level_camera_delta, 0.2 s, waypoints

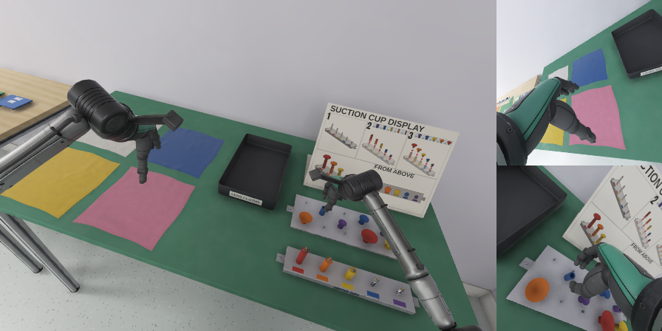R 313 556 477, -1 100 1, 28 -1 96, 34, tips 15 22 124, 24 71 125, 6 71 125, -10 40 66, -21 40 59. L -188 391 424, 0 100 0, 5 0 -100, 96, tips 15 12 123, 21 -106 124, 4 -106 125, -13 -107 122, -28 -104 102. Base. Camera 619, 8 67 74, 99 -11 0

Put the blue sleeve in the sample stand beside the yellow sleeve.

R499513501500500500499t500499500r500500500l500500500 L499500501499501500500 B500500500
